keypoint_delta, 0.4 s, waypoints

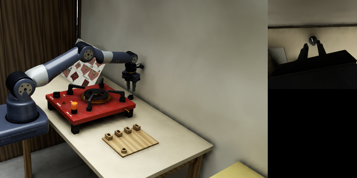R 58 797 1789, 10 99 14, 80 0 -60, 32. Base. Camera 870, 4 41 91, 100 -9 0

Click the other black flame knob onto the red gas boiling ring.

R500546499500499501501499502 B500500500
